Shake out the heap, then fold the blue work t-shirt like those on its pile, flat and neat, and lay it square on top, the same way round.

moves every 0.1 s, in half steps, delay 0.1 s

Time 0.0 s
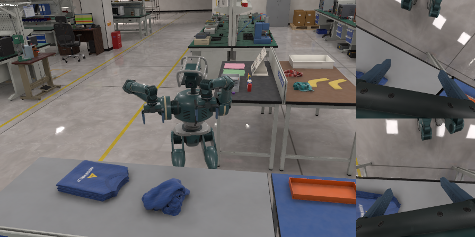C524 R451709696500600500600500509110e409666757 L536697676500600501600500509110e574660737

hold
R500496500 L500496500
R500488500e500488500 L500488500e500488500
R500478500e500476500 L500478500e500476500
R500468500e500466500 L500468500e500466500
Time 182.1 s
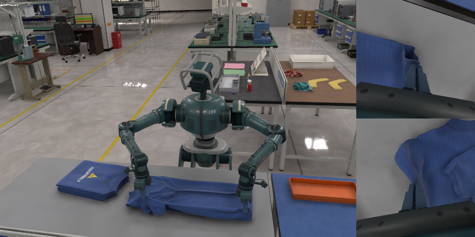C524 R447750561498600494518507598003e420690634 L571757539499599490483490402004e619686599

R504488517 L503494519496500501500
R502492511500500500500 L502496513
L502498506
hold
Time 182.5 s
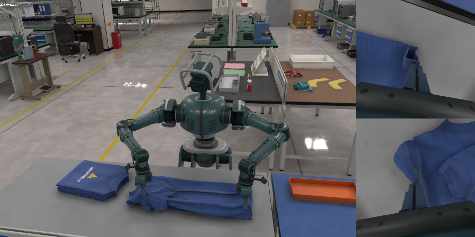C524 R448748564498600493518507598003e417689637 L571755543498599487483487402004e624685602

R500500500 L500500500
hold
hold
hold
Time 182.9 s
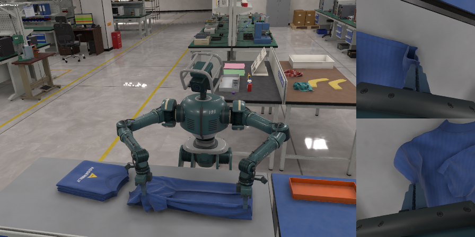C524 R448748564498600493518507598003e417689637 L571755543498599488483487402004e624685602

hold
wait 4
R501502504497500499500 L501500504498500501500
R502502511496500501500 L502502511496500501500
R503504515494500502500 L506502516491500501500
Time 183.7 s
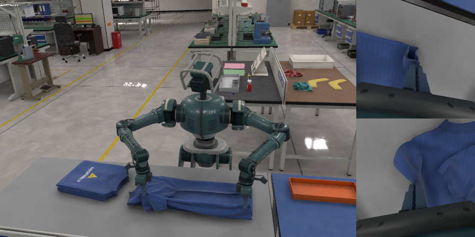C524 R448748565499600492518508598003e417689637 L571755544498599487483487402004e624685602

R503508519492500503500 L505502521489500502500
R505512525491500501500 L505504525488500503500
R507512529488500501500 L506508527487500502500
R506514530489500502500 L506510527485500503500
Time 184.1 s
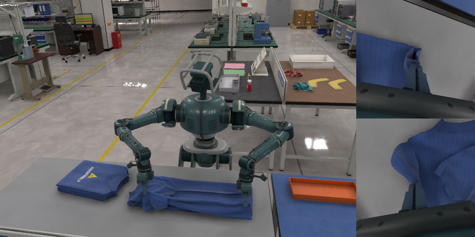C524 R449750569497599485518515597003e413689642 L572756549496598478483478404004e630685606

R505516528489500502500 L506510527485502503500
R505518525489500502500 L505510525486502505500
R505518525489500502500 L504510524486500505500
R505520525488500501500 L504512524487500502500
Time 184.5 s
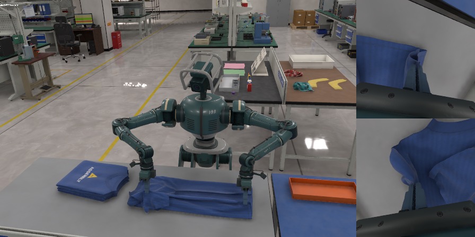C524 R450753575496597477517524596003e408691648 L574758555494594467483467407004e637686611

R503522527489500502500 L506514523487500502500
R504524524489500502500 L505516521488500503500
R505524521489500502500 L505518518488500503500
R503526519489500502500 L504520517487500502500
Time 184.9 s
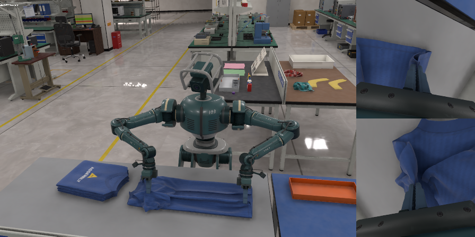C524 R451758581495595468517532593003e405693654 L574761560492590458484457411004e642688615

R502526518489500502500 L504520517487500502500e509506510
R501524516491500501500 L505518514489500502500e508506512
R502520513494500502500e495504511 L504514509491500501500
R502516511496500501500e497500507 L501512509494500502500
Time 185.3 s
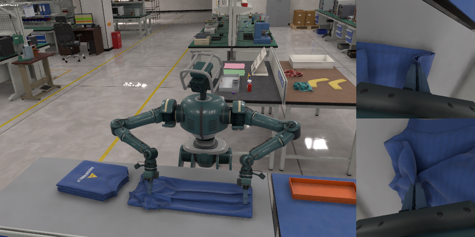C524 R452764585493592461516539591003e403696658 L575765563491586450485449415004e644690618

R502510506496500501500e499500503 L501508504496500501500
R501508504 L501506502
hold
L500500500
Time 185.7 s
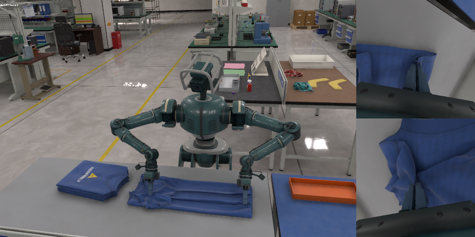C524 R452766586493591459516541590003e403696659 L575767564490585448485447417004e645692618

hold
R500500500500500500527
hold
hold
hold
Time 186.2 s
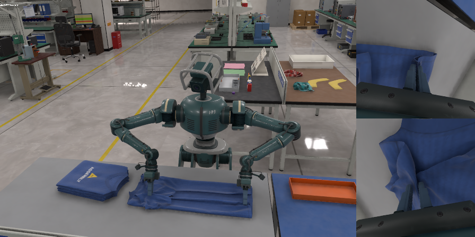C524 R452766586493591459516541590020e403696659 L575767564490585448485447417004e645692618

hold
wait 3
R499494503503500501500
R501486504504500499500
R502476506506500498500
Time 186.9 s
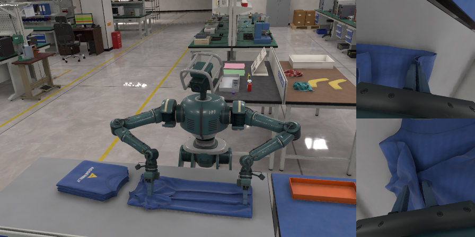C524 R452765586493591460516540590030e403696658 L575767564490585448485447417004e645692618

R501470509511500498500
R502468506515500497500
R501470502519500497503
R501478490522500497500
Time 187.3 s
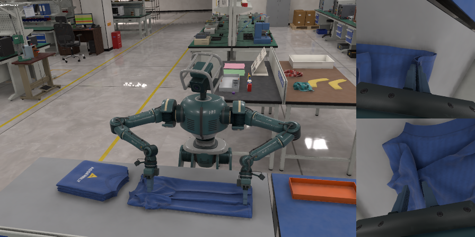C524 R452759588494594467517533593030e403693658 L575767564490585448485447417004e645692618

R499488477524500496500
R497492463521500495500
R495494457517500496500
R494496456515500497500
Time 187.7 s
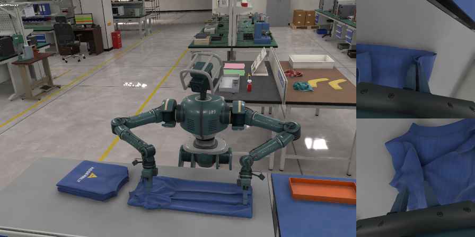C524 R452756583497599484517517597033e407691651 L575767564490585448485447417004e645692618

R494498456512500497503
R494498456511500498500
R493498454509500499500e531494460
R494500458507500500500
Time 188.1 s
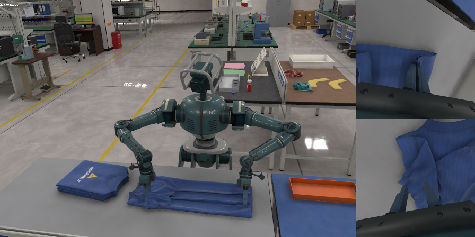C524 R451755573499600494518506598036e413692641 L575767564490585448485447417004e645692618

R495500465506500498500
R497500473504500499500
R496500483503500501500
R499500491
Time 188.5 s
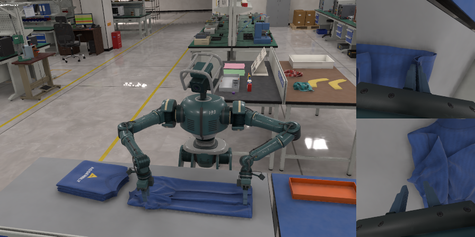C524 R450755566500600500518500598036e419691634 L575767564490585448484447417004e645692618

hold
hold
hold
R499504498
R499512498
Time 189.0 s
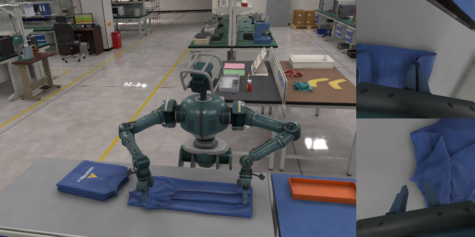C524 R450755564500600500518500598036e420691634 L575767564490585448485447417004e645692618

R501522497
R501530494
R500536493
R500540493
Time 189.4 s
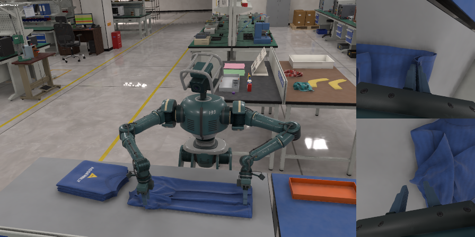C524 R450759564500600500518500598036e421694633 L575767564490585448485447417004e645692618

R500538493
R501532494
R499524496
R501516497
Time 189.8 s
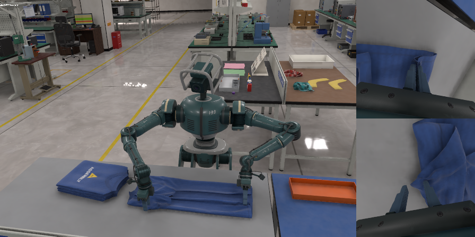C524 R450767562500600500518500598036e423698631 L575767564490585448485447417004e645692618

hold
hold
hold
R499500503500500500491
R502500506500500500482
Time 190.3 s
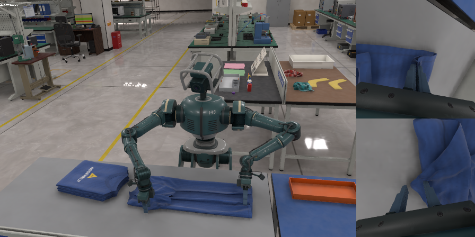C524 R450769562500600500518500598036e424699631 L575767564490585448485447417004e645692618

R500500507
R500500507500500500490
R501500509500500500491
R503500508500500500494
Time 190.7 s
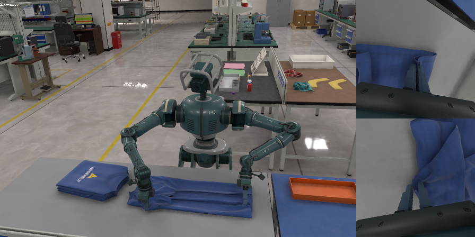C524 R450769563500600500517500598013e423699632 L575767564490585448485447417004e645692618

R503502508
R500502507499500498495
hold
R501500502502500499500
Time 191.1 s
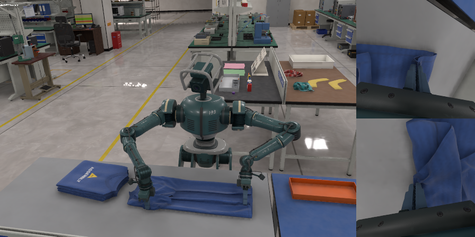C524 R450770565500600499517501598003e421699633 L575767564490585448485447417004e645692618

hold
hold
hold
R501496502e500492500
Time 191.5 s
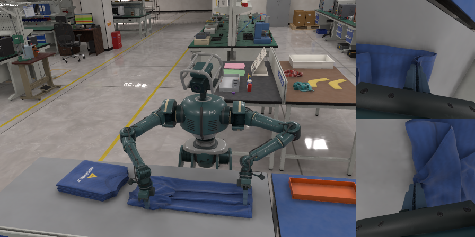C524 R450769565501600500518500598003e421699633 L575767564490585448485447417004e645692618

R501488504e497488502
R500480507e492486506
R500474507
R502466511
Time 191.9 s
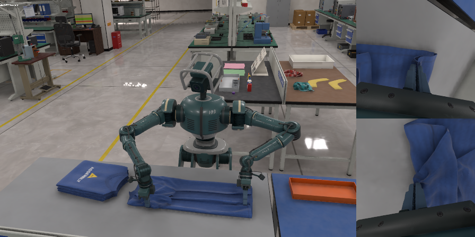C524 R451767566500600500517500598003e420697634 L575767564490585448485447416004e645692618

R503464515
R502464518498500501500
R503466522497500502500
R504466524497500502500
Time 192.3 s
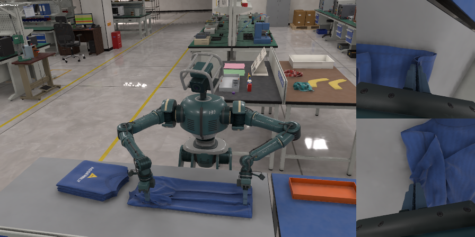C524 R451759570500600499517501598002e417693636 L575767564490585448485447417004e645692618

R504468524494500502500
R502472525494500502500
R503474529494500502500
R504476531493500500500
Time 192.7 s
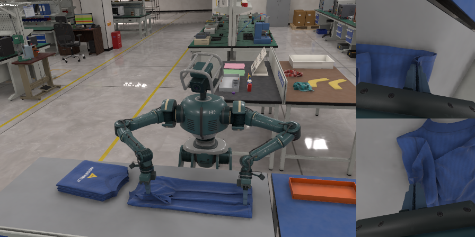C524 R452752575498600494518506598002e413690641 L575767564490585448485447417004e645692618

R504476531493500500500
R502478532496500501500
R503482534496500501500e485488524
R504484531496500501500e487486523
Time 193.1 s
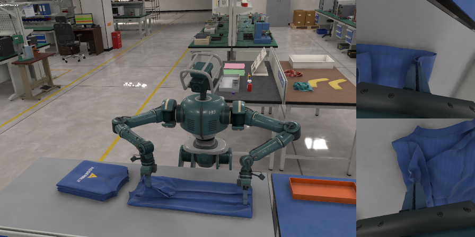C524 R452747582498599489518511598002e408688648 L575767564490585448485447417004e645692618

R503488527496500501500
R502494521
R502494513498500501500
hold
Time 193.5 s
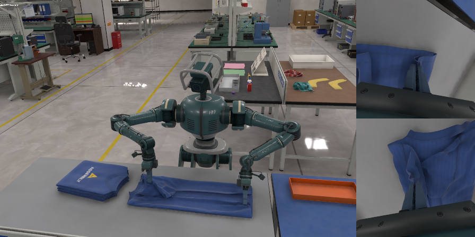C524 R453745588498599487518514598002e406686653 L575767564490585448484447417004e645692618

hold
R500500500
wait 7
R501502504
R501504512497500499500
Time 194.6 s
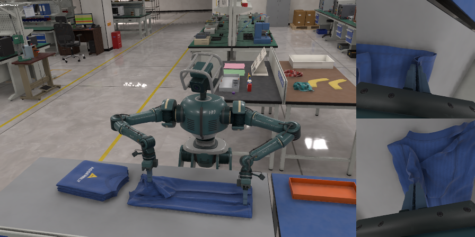C524 R453744588497599486518514597002e405686653 L575767564490585448485447417004e645692618

R501506519496500501500
R502508525494500502500
R502512532494500502500
R502514535493500500500
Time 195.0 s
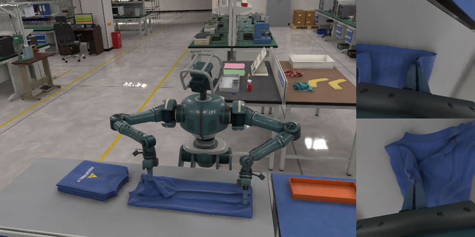C524 R453746592497599483518517597002e404687656 L575767564490585448485447417004e645692618

R502518535493500500500
R503520534494500502500
R502520532492500503500
R502520532491500501500
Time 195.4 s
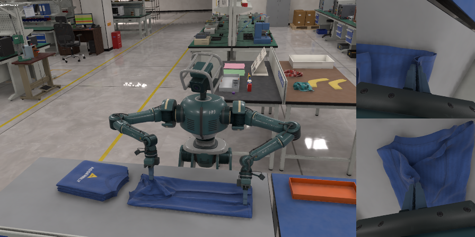C524 R454749600496597478517522596002e401689663 L575767564490585448485447417004e645692618

R501522533491500501500
R501524531491500501500
R502526528494500502500
R501528526494500502500
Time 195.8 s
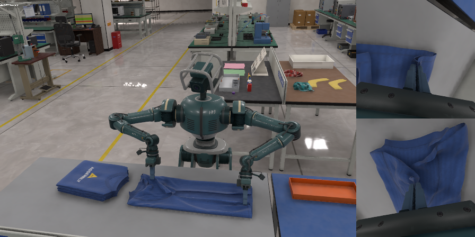C524 R454754607495596471517529594002e399691670 L575767564490585448485447417004e645692618

R501530526492500503500
R502530525491500501500
R500528522493500500500
R498524516494500502500
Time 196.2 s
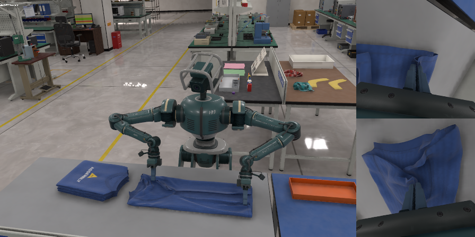C524 R455761612494594466517534592002e398694674 L575767564490585448485447417004e645692618

R501518512
R500512507498500501500
hold
R499502503
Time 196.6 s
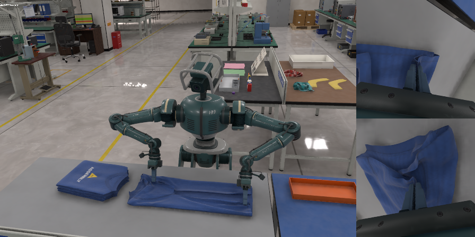C524 R455765615494593463516537591002e397695676 L575767564490585448485447417004e645692618

hold
hold
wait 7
R502502499 L501500504
L503500508
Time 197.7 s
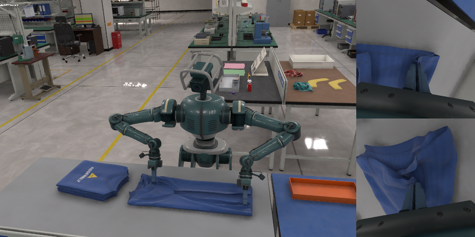C524 R455765615494593463516537591002e397696677 L575767564490585448485447417004e645692618

R500502500 L503500508
R500502500 L503500508500498500500
L501500509
R502502499498500501500 L501500509
